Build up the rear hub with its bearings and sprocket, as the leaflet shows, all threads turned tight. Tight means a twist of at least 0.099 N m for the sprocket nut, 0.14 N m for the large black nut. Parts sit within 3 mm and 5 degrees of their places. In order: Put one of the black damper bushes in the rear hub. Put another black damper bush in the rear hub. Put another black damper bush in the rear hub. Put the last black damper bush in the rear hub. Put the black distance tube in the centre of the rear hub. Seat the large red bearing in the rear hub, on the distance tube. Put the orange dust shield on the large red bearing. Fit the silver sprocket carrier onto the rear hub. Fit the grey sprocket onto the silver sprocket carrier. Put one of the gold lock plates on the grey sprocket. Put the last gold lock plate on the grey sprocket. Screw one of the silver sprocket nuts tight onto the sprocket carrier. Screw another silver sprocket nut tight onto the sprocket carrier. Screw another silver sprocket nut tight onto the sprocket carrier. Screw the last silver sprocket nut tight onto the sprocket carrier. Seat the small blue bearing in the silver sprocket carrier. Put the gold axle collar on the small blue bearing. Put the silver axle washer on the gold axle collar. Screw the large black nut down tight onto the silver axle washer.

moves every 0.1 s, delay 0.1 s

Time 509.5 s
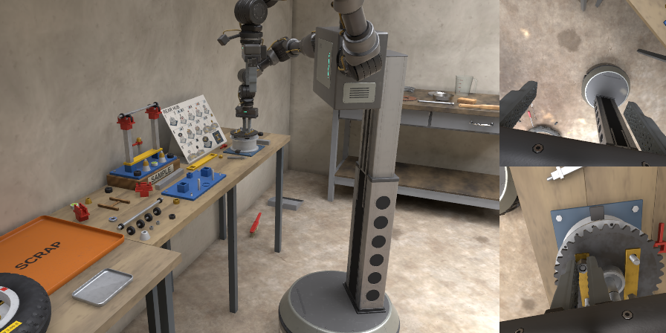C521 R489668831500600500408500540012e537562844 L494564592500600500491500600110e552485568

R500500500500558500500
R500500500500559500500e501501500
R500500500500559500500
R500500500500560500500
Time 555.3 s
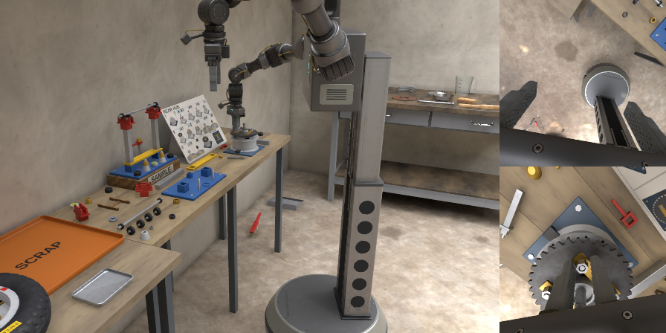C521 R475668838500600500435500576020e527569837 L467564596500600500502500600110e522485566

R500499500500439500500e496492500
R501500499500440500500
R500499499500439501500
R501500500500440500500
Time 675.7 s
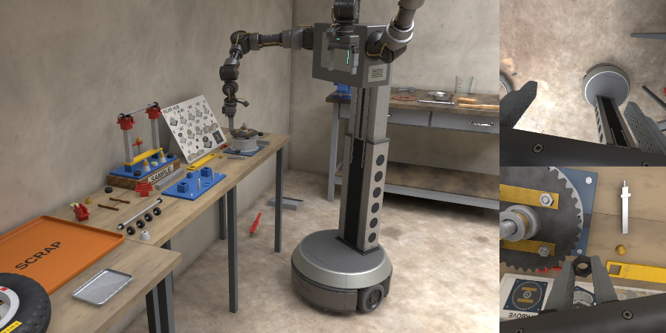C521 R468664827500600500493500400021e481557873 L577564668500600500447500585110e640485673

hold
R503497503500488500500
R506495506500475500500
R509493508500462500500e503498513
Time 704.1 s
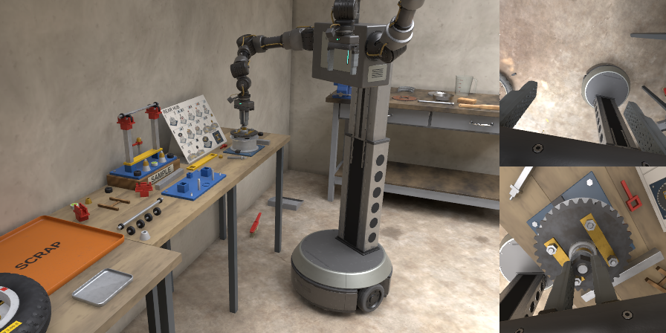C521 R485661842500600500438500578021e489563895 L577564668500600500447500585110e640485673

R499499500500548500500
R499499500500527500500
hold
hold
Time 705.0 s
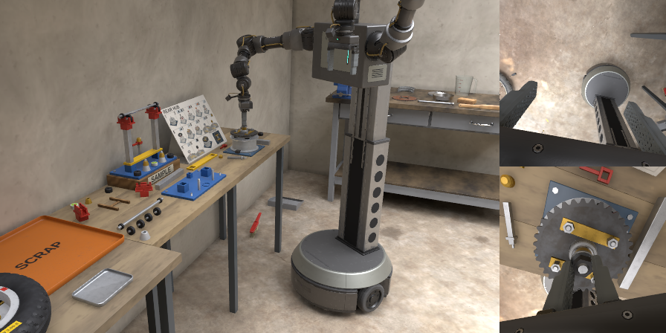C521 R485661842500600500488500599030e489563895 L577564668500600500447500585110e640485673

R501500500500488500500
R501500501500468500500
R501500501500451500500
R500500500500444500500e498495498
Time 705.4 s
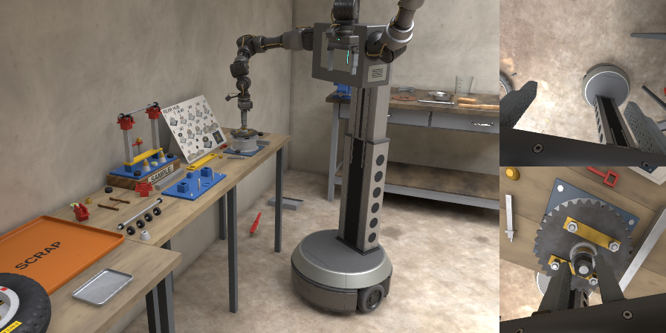C521 R485660842500600500471500596030e489563895 L577565668500600500447500585110e640485673

R500500500500443500500
R500500500500442500500
R500500500500443500500
R500500500500444500500
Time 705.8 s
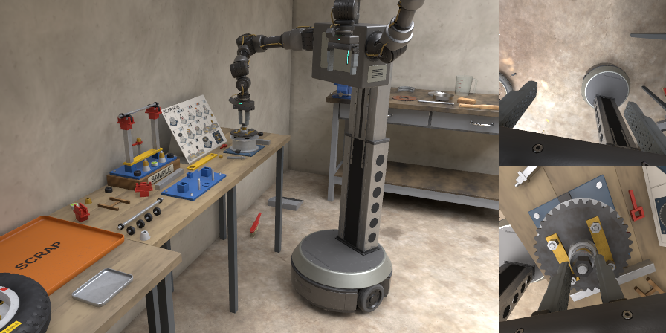C521 R485661842500600500413500549030e489562895 L577565668500600500447500585110e640486673

R500500500500443500500e498495498
R501500500500443500500
R500500500500443500500
R501500500500443500500
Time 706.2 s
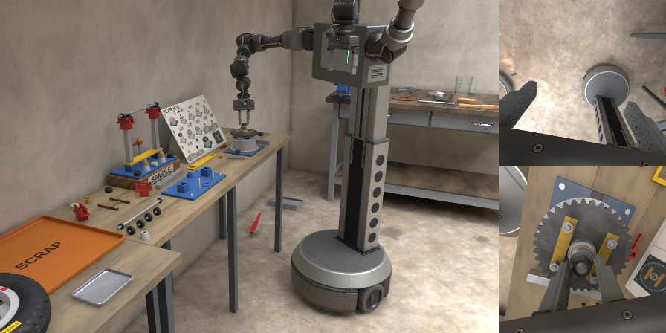C521 R485661842500600500403500476030e488560894 L577564668500600500447500585110e640486673

R500500500500443500500
R500499500500442500500e498494498
R500499501500443500500
R500499500499443500500
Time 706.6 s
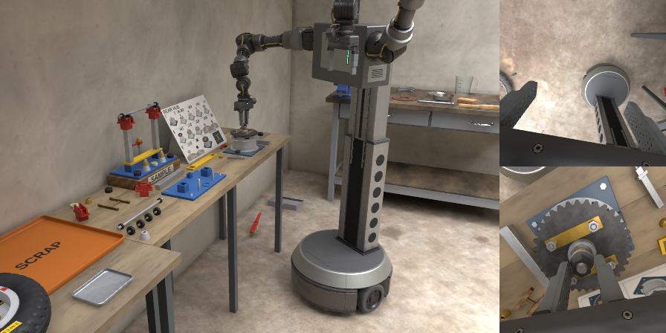C521 R485661842501600500446501416030e488560893 L577564668500600500447500585110e640486673

R501501500499443500500
R500500500500443500500
R500500500500443500500e498496496
R500500500500443500500
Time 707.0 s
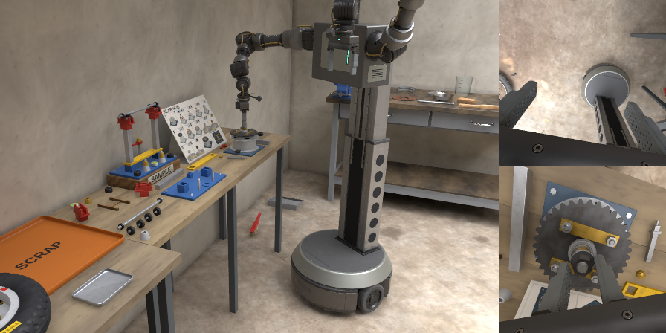C521 R485661842500600500519500402030e488559893 L577565668500600500447500585110e640485673

R500500500500442500500
R500500500500443500500e499497499
R500499500499454500500
R500500500499474500500
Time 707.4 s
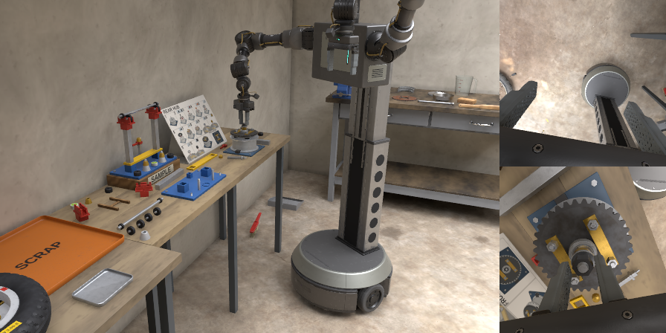C521 R485661842500600501582500442030e487558892 L577565668500600500447500585110e640485673

R500500501
hold
R500500500500501500470
hold
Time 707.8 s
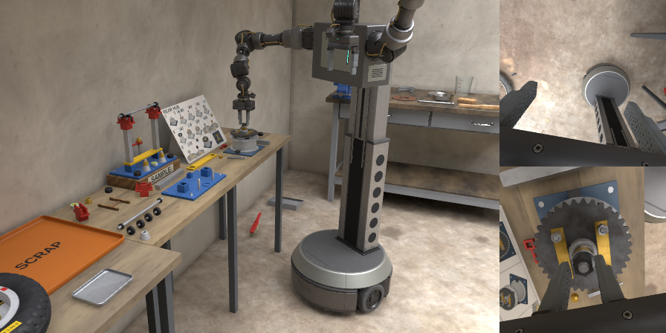C521 R485661842500600500593500462030e487557892 L577565668500600500447500585110e640485673

hold
hold
hold
hold
R499499500501511500500
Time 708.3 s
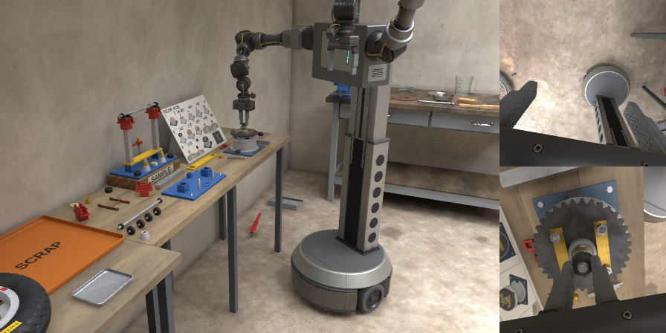C521 R485661842500600500592500462021e487557892 L577565668500600500447500585110e640485673

R499499500501532500500e499499499
R499499500500550500500
R500500500500558500500
R500500500501559500500
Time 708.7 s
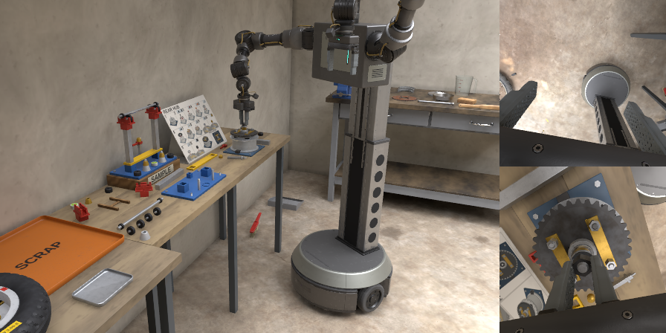C521 R485661842500600500574500433021e487557892 L577565668500600500447500585110e640485673

R500500500501558500500e500502500
R500500500500559500500
R500500500500558500500
R500499500501558500500
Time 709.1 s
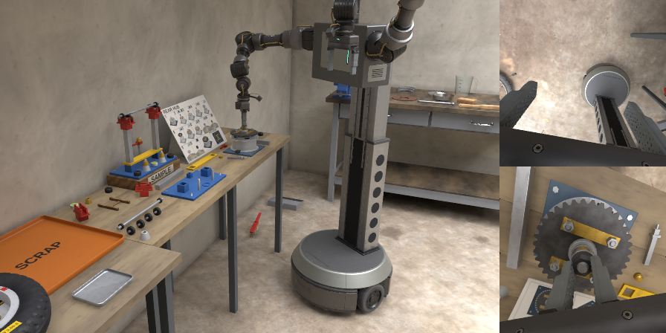C521 R485661842500600500505500400021e488559893 L577564668500600500447500585110e640485673

R500499500501559500500e500501501
R500499499500559500500
R500499499500559500500
R500499499500559500500
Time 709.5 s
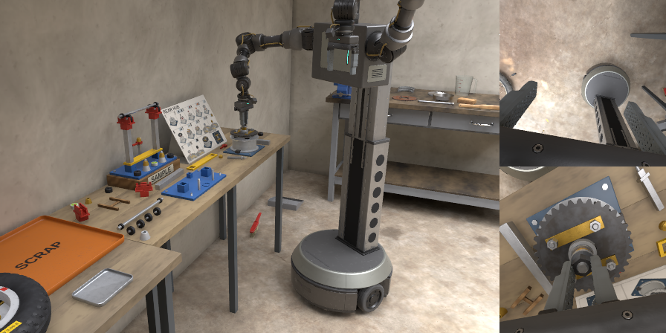C521 R485661842500600500433500425021e488560894 L577565668500600500447500585110e640486673

R500499499500559500500e500500500
R500499499500558499500
R499499499500558499500
R499499499500558499500
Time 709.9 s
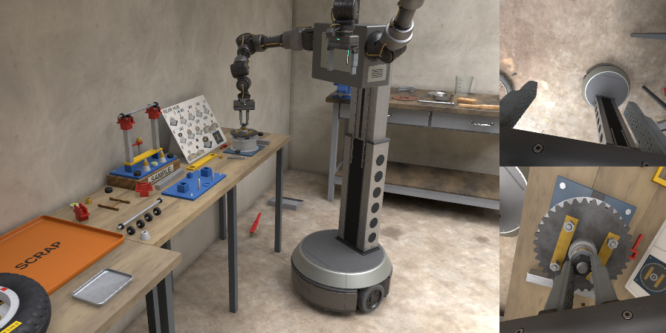C521 R485661842500600499400500494021e489561895 L577564668500600500447500585110e640486673

R499499499500559500500
R499499499500558500500e500500500
R499500499500559500500
R499499499500547500500
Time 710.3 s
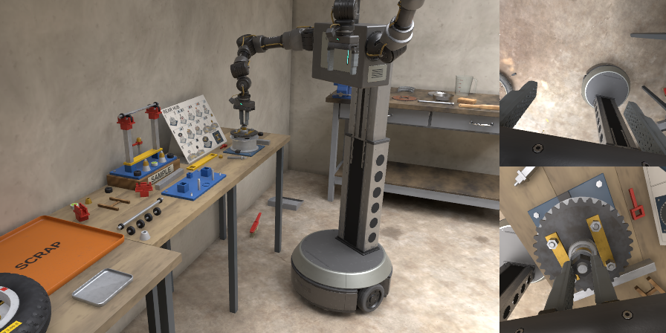C521 R485661842500600500424500566021e489562895 L577564668500600500447500585110e640485673

R498499499500527500500
hold
hold
hold
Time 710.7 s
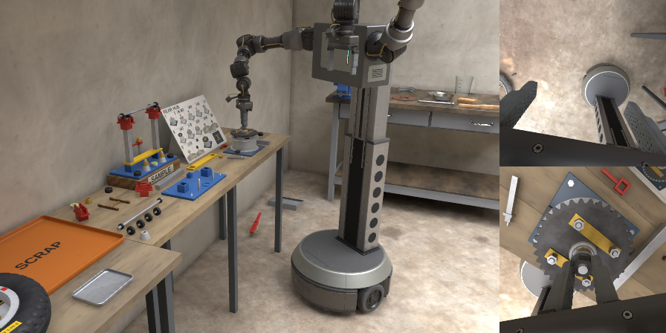C521 R485661842500600500458500591022e489563895 L577565668500600500447500585110e640485673

R500499500500501500510
R500499500500501500508
R500500500
hold
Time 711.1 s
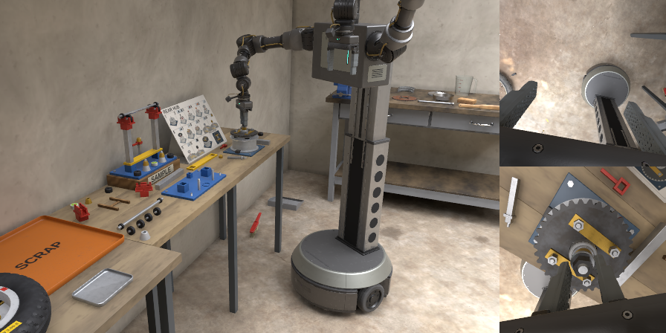C521 R485661842500600500458500591030e489563895 L577565668500600500447500585110e640485673

R500493500
R501480501
R504468508
R510463521
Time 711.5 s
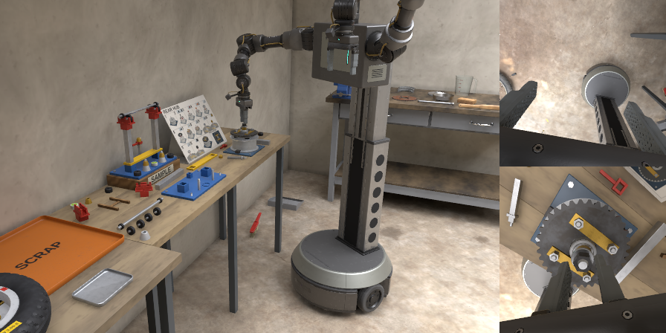C521 R485656842500600500459500591030e489561896 L577565668500600500447500585110e640485673

R515463534500500500540
R519468543500500500540
R519475542500500500540
R515482534500500500540
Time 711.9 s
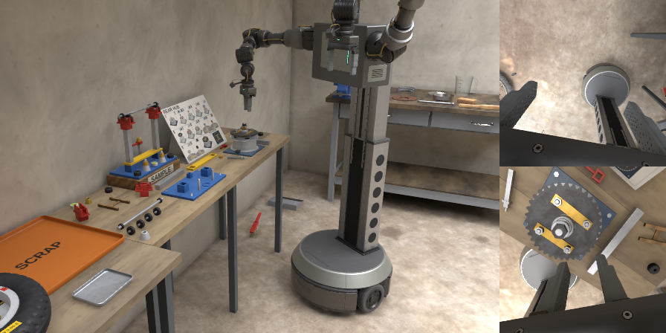C521 R491643855499600499459500591041e497555909 L577565668500600500447500585110e640485673

R509489521500500499540
R504495509501500499527
hold
hold
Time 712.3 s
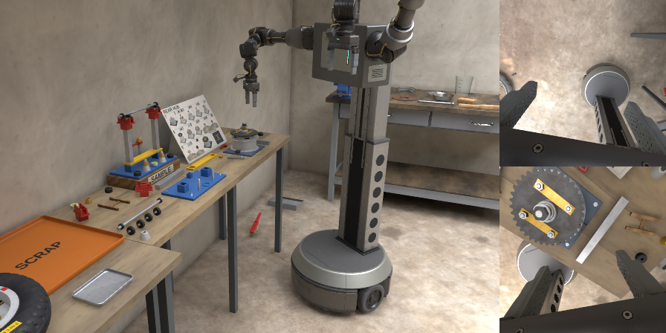C521 R494639862500600500459500591088e505553919 L577564668500600500447500585110e640485673

hold
hold
hold
hold
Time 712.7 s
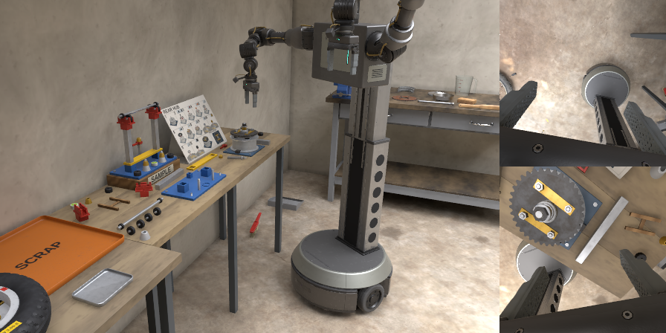C521 R494639862500600500459500591089e505553918 L577564668500600500447500585110e640485673

hold
hold
hold
hold
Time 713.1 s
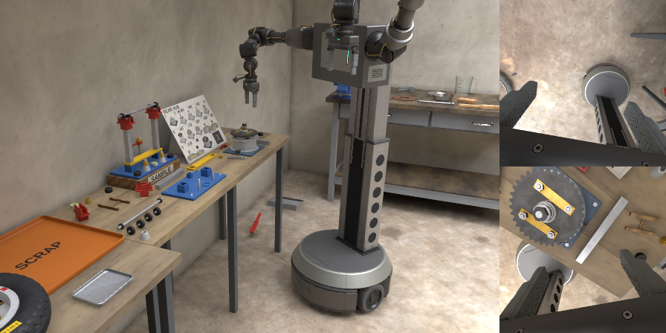C521 R494639862500600500459500591089e505553918 L577565668500600500447500585110e640485673

hold
hold
hold
hold
hold
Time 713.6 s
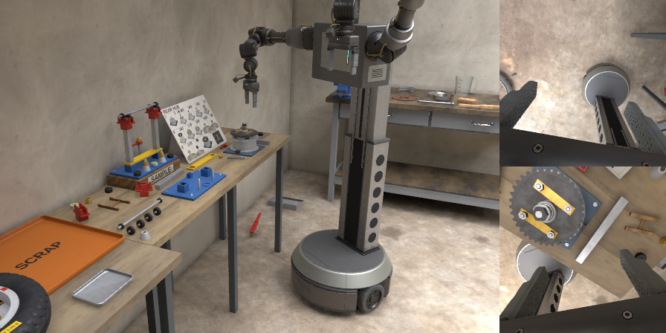C521 R494639862500600500459500591089e505553918 L577564668500600500447500585110e640485673

hold
hold
hold
hold
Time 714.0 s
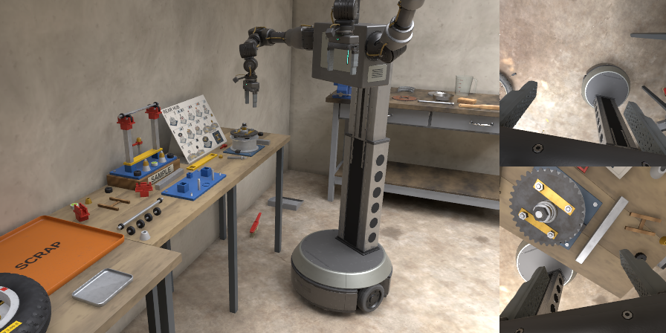C521 R494639862500600500459500591089e505553918 L577565668500600500447500585110e640485673

done
